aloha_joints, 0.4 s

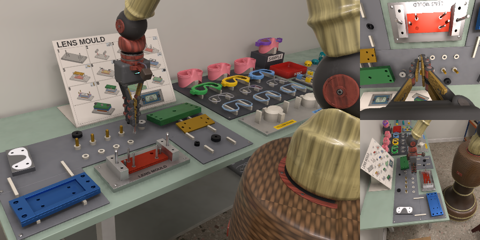R joints 21 24 30 90 0 36 9, 570 -210 97, 1 0 -100, 51 86 0, 4. Torso joints 235. Base. Camera 108 604 573, 32 -83 -46, -93 -38 4
[0.374, 0.413, 0.517, 1.578, 0.005, 0.623, 0.160, 0.03, 0.235, 0.000, 0.000, 0.000]

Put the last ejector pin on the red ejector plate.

[0.363, 0.274, 0.557, 1.730, 0.005, 0.578, 0.171, 0.00, 0.235, 0.000, 0.000, 0.000]
